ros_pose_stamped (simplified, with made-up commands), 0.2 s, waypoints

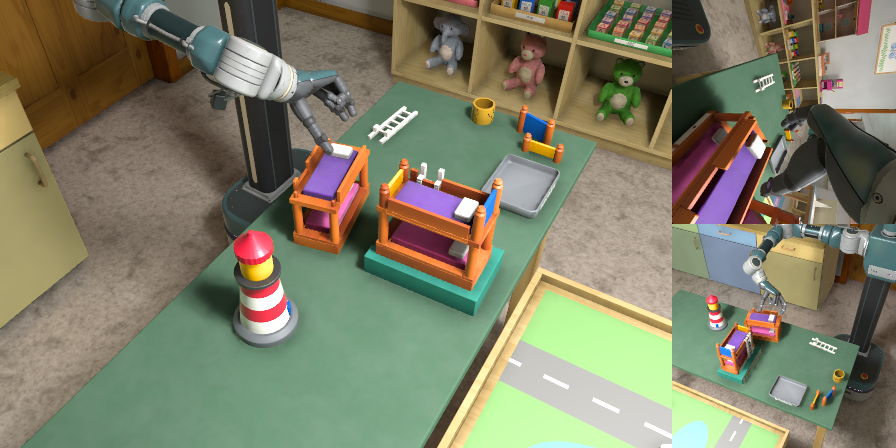R 460 -392 173, 59 18 -79, -29 96 0, 88, tips 16 -7 124, 24 95 125, 6 98 125, -10 40 66, -21 39 59. Base. Camera 999 -1113 832, -43 56 -70, 81 58 -3
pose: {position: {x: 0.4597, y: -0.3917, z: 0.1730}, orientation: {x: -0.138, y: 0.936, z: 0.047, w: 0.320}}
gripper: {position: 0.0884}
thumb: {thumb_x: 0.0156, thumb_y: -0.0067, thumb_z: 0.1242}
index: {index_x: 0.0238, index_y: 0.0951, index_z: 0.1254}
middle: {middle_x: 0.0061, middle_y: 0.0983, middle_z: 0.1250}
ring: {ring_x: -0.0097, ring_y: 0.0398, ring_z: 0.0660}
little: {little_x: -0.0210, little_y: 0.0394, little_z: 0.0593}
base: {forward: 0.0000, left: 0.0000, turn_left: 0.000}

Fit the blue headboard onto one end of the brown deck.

pose: {position: {x: 0.4709, y: -0.3691, z: 0.1813}, orientation: {x: -0.122, y: 0.938, z: 0.042, w: 0.321}}
gripper: {position: 0.0669}
thumb: {thumb_x: 0.0146, thumb_y: 0.0063, thumb_z: 0.1242}
index: {index_x: 0.0238, index_y: 0.0842, index_z: 0.1254}
middle: {middle_x: 0.0061, middle_y: 0.0863, middle_z: 0.1250}
ring: {ring_x: -0.0097, ring_y: 0.0396, ring_z: 0.0655}
little: {little_x: -0.0208, little_y: 0.0393, little_z: 0.0591}
base: {forward: -0.0001, left: -0.0001, turn_left: 0.000}
